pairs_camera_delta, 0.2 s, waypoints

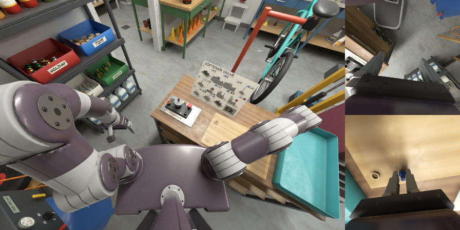R 626 155 846, -1 48 88, -84 -48 25, 21. L -257 82 610, 0 48 88, -100 3 -1, 94. Base. Camera 855, 0 -48 -88

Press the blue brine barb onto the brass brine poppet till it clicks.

R: position x=+0 y=+0 z=+1 rotation rx=-0.3 ry=-0.2 rz=-0.7 grip=-21 | L: position x=+0 y=+0 z=+0 rotation rx=+0.0 ry=+0.0 rz=+0.0 | base forward=+0 left=+0 turn_left=+0.0
